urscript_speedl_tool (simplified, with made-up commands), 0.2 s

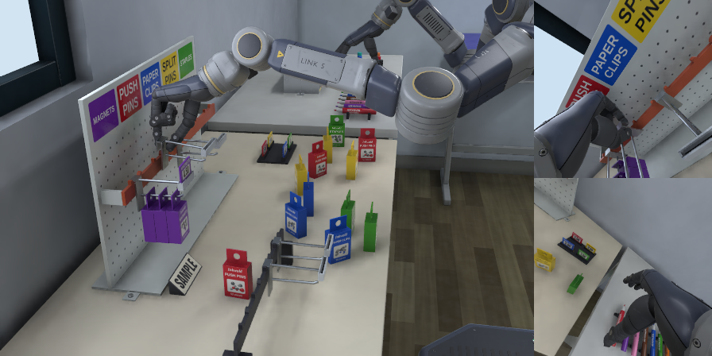R 237 406 1641, 0 100 0, -98 0 22, 96, tips 15 -12 123, 21 106 124, 4 106 125, -13 107 122, -28 104 102. L -196 374 1028, -34 92 -20, 91 27 -31, 1, tips 15 -35 124, 16 -57 125, 6 -45 62, -10 -42 56, -22 -41 51. Base. Camera 1388, -1 40 92, 100 3 0

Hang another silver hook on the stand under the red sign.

right: speedl(in_tool([0.000, 0.000, 0.000, 0.00, 0.00, 0.00]), a=5)
right: rq_move(0)
right: set_thumb([0.000, 0.000, 0.000])
right: set_index([0.000, 0.000, 0.000])
right: set_middle([0.000, 0.000, 0.000])
right: set_ring([0.000, 0.000, 0.000])
right: set_little([0.000, 0.000, 0.000])
left: speedl(in_tool([-0.005, 0.003, 0.007, 0.00, 0.00, 0.00]), a=5)
left: rq_move(255)
left: set_thumb([0.000, 0.000, 0.000])
left: set_index([0.000, 0.000, 0.000])
left: set_middle([0.000, 0.000, 0.000])
left: set_ring([0.000, 0.000, 0.000])
left: set_little([0.000, 0.000, 0.000])
set_base([0.000, 0.000, 0.00])
